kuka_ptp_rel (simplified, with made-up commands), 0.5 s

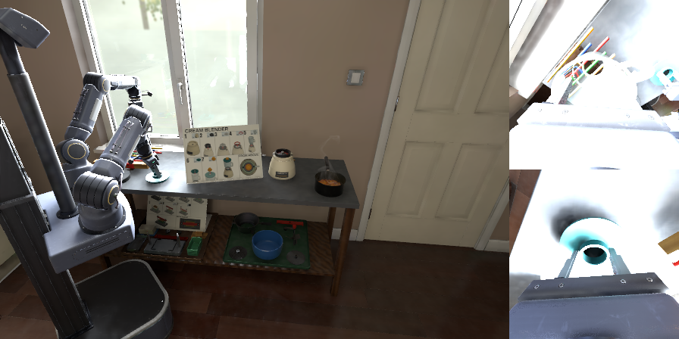R joints -44 76 15 74 -54 51 87, 414 230 34, 26 1 -96, -3 100 0, 55. L joints 12 35 -39 57 7 80 131, 476 547 246, 0 0 -100, -9 -100 0, 80. Torso joints 430. Base. Camera -45 -1174 811, 56 68 -48, 77 -64 0

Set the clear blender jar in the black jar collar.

R: PTP_REL {A1 1.82, A2 -11.96, A3 0.76, A4 12.02, A5 1.47, A6 1.74, A7 5.04}
R: GRIP(44.7)
L: PTP_REL {A1 -9.51, A2 -11.28, A3 -2.86, A4 3.65, A5 -6.41, A6 7.72, A7 3.24}
L: GRIP(83.8)
